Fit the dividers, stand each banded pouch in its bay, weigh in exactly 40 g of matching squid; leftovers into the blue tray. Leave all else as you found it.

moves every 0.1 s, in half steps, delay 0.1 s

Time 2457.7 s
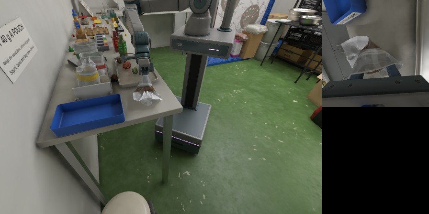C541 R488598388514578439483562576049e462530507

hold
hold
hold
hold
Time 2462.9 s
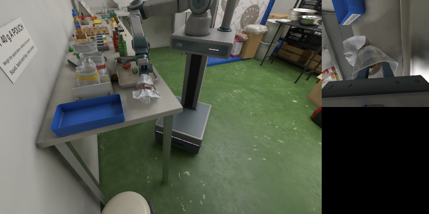C541 R487599391516565426486576563029e466538519

R497524512510500501500
R497520510512500502497
R498520508512502502500
R499516504510502501497
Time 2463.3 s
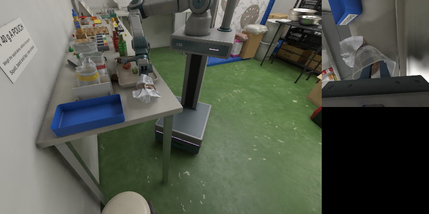C541 R487600392516567427485574565018e466536518

hold
R499512502504500501497
R499512502504500501500
R500508500504500499497
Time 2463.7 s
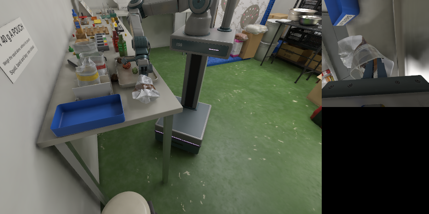C541 R487601393515570430485572568008e466536518

hold
R500504500
hold
hold
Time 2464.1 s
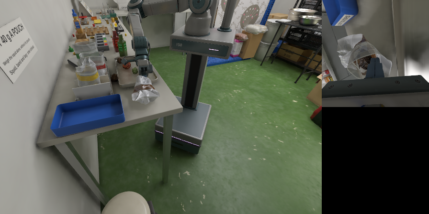C541 R487602393515571431485571569000e465536517

R500504500506500502500
R501504498515500505500
R501504498522500504500
R501504498525500505500e485466454
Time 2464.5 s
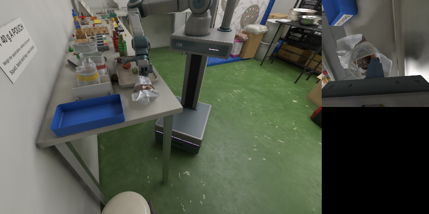C541 R487602393514573434484568572000e464534515

R501506498525500505500
R501506498528500504500
R501506498528500504500
R501506498527500506500
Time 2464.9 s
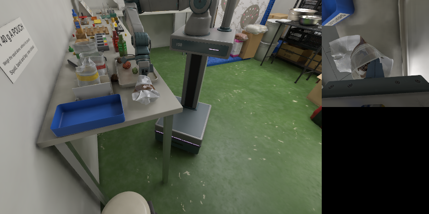C541 R487602392512584447482554582000e461527505

R502506499527500506500
R502506499527500506500
R501506498528500504500
R500506500528500504500
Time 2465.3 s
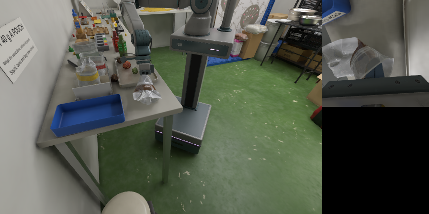C541 R487603392508593464480537591000e460518494

R502504501522500504500
hold
hold
hold
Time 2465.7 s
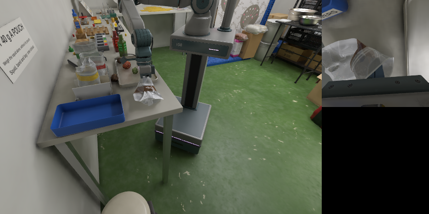C541 R487603392505597477479523595000e460514484

R500502500
hold
hold
hold
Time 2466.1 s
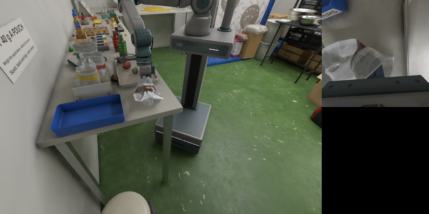C541 R487603392505597477480523595000e460514484

hold
hold
hold
R499504502502498501500
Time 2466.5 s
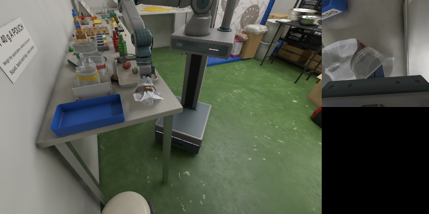C541 R487603392505597477480523595000e460514484

R501504504502498501508e499508502
R501504502
R502504501500500500507
R501504496
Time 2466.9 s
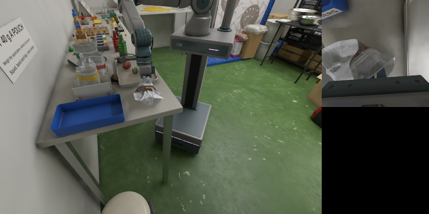C541 R487603392505597478479523595006e460515485

R502504494502500499505
R502504494
R503506497502500501505
R503504497500500500500
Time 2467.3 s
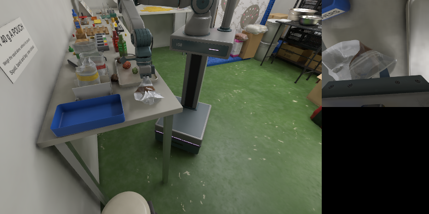C541 R487602391505597478479523595016e460514483

R503506497500500500504
R504506495
R503506497501500498504
R501506496
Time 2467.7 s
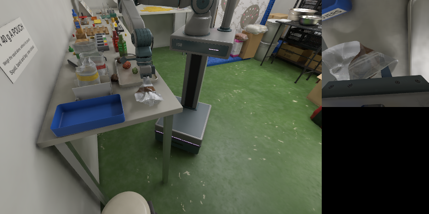C541 R487602391505597477479523595022e460514483

R501506496
R501506496502500501500
hold
hold
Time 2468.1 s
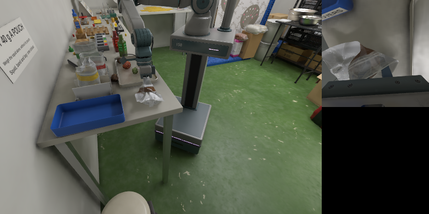C541 R487602390505597477479523595024e460514482

hold
hold
hold
hold
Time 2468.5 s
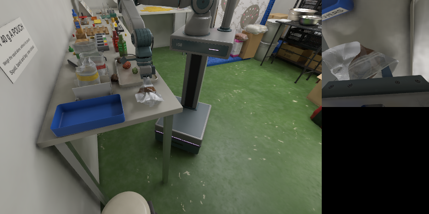C541 R488602390505597478479523595024e460514482

hold
hold
hold
hold
hold
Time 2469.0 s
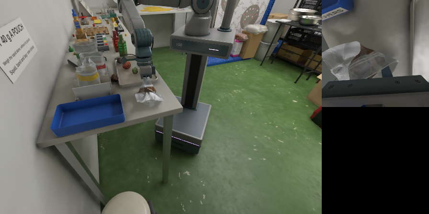C541 R488602390505597478479523595025e460514482

hold
hold
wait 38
R500506500500500500505
R501506498500500500509
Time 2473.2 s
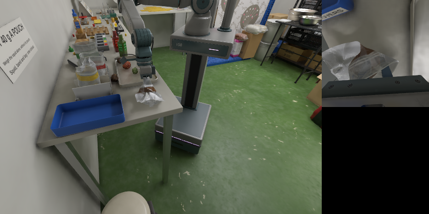C541 R487602390505597478479523595025e460514482

R501506498
R501506496499500498507
hold
R501508498496500499508
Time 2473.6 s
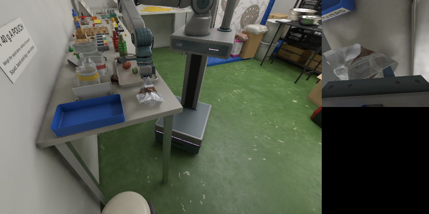C541 R488602389505597476479525595031e460514482

R501506498
R502508499498500499509
R503508497498500499500
R502508499498500499500
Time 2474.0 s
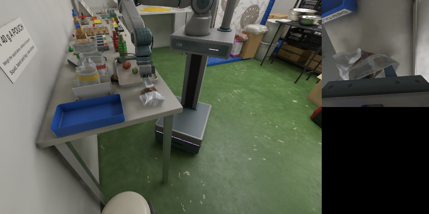C541 R488601388506596472479528594038e460515484

hold
hold
hold
hold
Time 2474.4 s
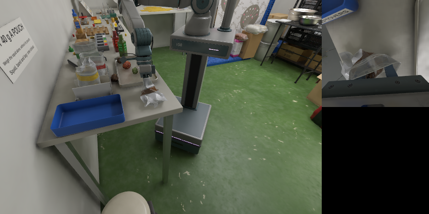C541 R488601388507595471480530593039e460516485

hold
hold
hold
hold
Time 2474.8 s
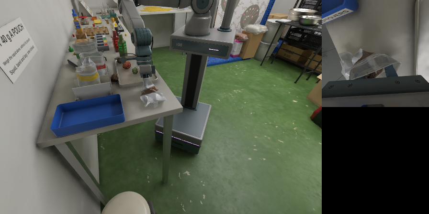C541 R488601388507595471480530593039e460516485

hold
hold
hold
hold
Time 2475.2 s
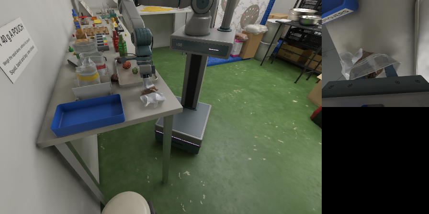C541 R488601388507595471480530593039e460516485

hold
hold
hold
hold
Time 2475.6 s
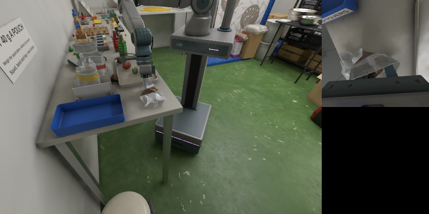C541 R488601388507595471480530593039e460516485

hold
hold
hold
hold
hold
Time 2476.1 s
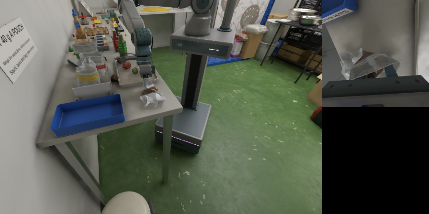C541 R488601388507595471480530593039e460516485

hold
hold
hold
hold
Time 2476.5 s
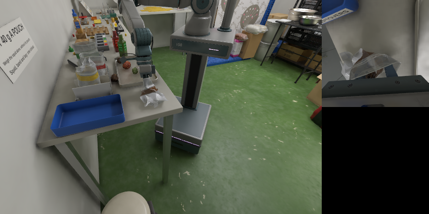C541 R488601388507595471480530593039e460516485

hold
hold
hold
hold
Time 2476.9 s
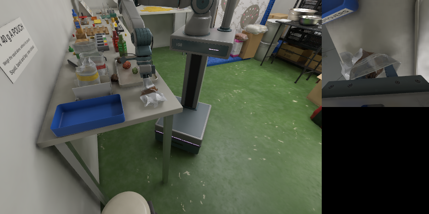C541 R488601388507595471480530593039e460516485

hold
hold
hold
hold
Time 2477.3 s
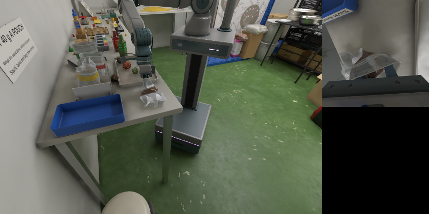C541 R488601388507595471480530593039e460516485

hold
hold
hold
hold
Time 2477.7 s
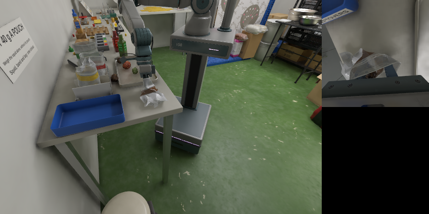C541 R488601388507595471480530593039e460516485

hold
hold
hold
hold
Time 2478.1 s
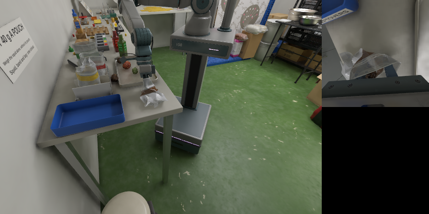C541 R488601388507595471480530593039e460516485

hold
hold
hold
hold
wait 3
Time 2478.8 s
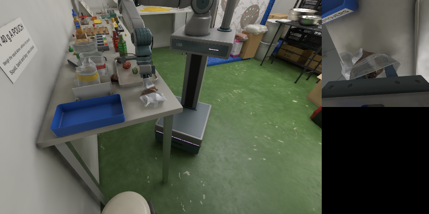C541 R488601388507595471480530593039e460516485

hold
hold
R499508502500500500500
R499506504496500499497
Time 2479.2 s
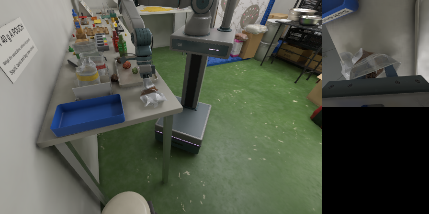C541 R488601388507595471480530593040e460516485

R498504506490500497500
R498504508484498497497
R497502510480498498497
R499500510476500495500e501534561
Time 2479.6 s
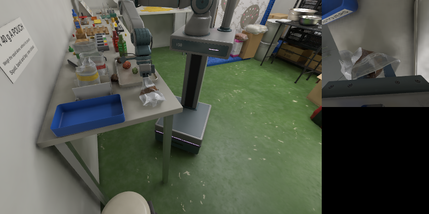C541 R488601388508594466480535592034e460517490

R497500510476500495497
R497502510476500495500
R497504510476500495497
R499504510475500494500
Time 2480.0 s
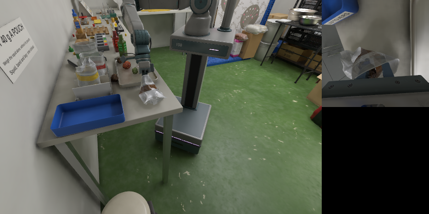C541 R487601390511587452481550585028e461524501

R500504508476500495497
R500506506485500495500
R501506502494500498497
hold
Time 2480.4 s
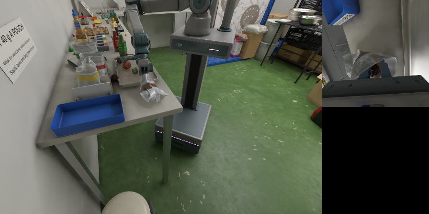C541 R487600392514577438483564575021e463530511

hold
hold
hold
hold
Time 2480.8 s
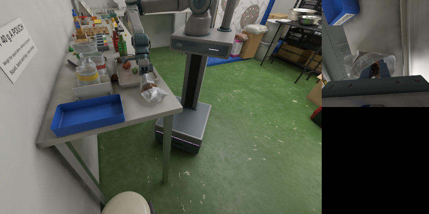C541 R487600392514576437483565574018e463531512

hold
hold
hold
hold
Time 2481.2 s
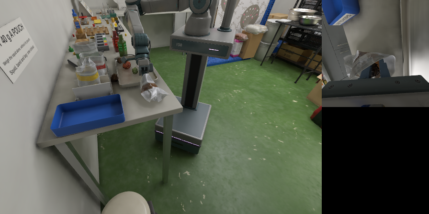C541 R487600392514576437483565574018e463531512

hold
hold
hold
hold
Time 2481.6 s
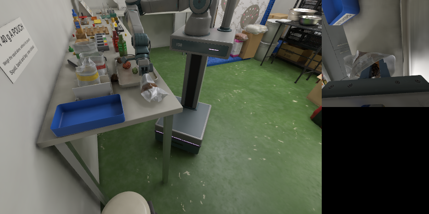C541 R487600392514576437483565574018e463531512

hold
hold
hold
hold
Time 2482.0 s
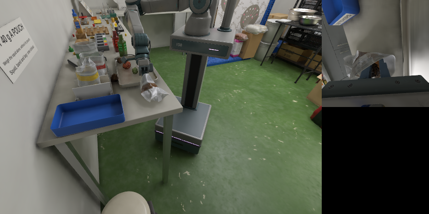C541 R487600392514576437483565574018e463531512

hold
hold
hold
hold
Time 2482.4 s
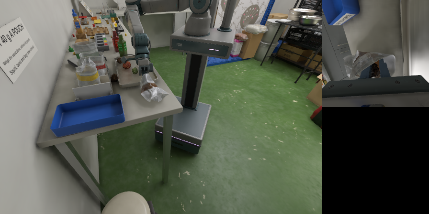C541 R487600392514576437483565574018e463531512

hold
hold
hold
hold
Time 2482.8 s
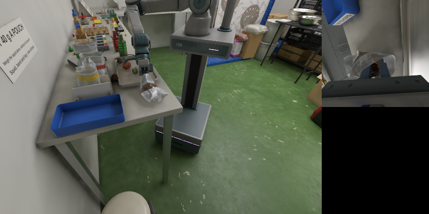C541 R487600392514576437483565574018e463531512

hold
hold
hold
hold
